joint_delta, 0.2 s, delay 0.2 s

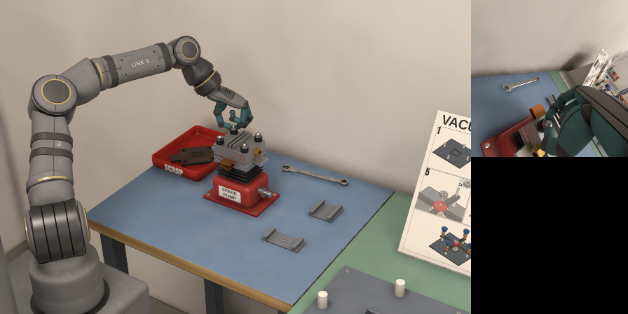R joints -51 54 -78 77 24 64 54, 576 -28 979, 0 1 -100, 39 -92 0, 3, tips 8 27 91, 16 48 93, 6 38 53. Torso joints 490. Camera -676 -940 1847, 69 50 -52, 57 -82 -4

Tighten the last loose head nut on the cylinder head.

R500501499499499503502506t501495500i499506500m500500501
